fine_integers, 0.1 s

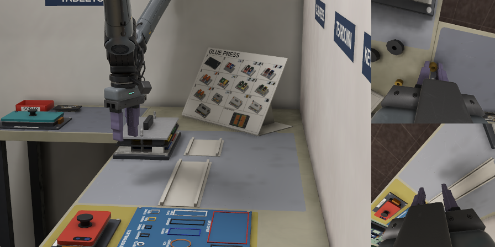R 48 -302 142, 0 0 -100, 52 85 0, 43. L -59 299 20, 0 0 -100, -100 1 0, 20. Base. Camera 380 -1779 556, -12 96 -25, 99 12 -1
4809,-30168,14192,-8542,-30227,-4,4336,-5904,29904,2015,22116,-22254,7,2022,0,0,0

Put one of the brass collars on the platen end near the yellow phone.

4808,-30122,14187,-8543,-30226,-10,4336,-5501,28698,4216,22112,-22274,20,0,-11,-8,2
